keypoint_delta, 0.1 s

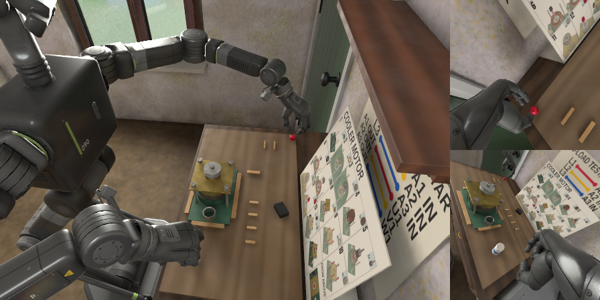R -111 581 276, -1 100 0, 89 1 45, 9, tips 17 30 106, 18 65 108, 6 43 74, -10 40 66, -21 39 59. L 226 687 793, 0 100 0, -88 0 48, 26, tips 15 -26 124, 24 -67 125, 6 -68 125, -10 -40 66, -21 -39 60. Base. Camera 744, -2 70 71, 100 3 0

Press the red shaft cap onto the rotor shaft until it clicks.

R499500500497500498505500502t500500500i501501500m500500500r500500500l500500500 L500502500497500503505500499t500500500i500500500m500500500r500500501l500500500 B500500500
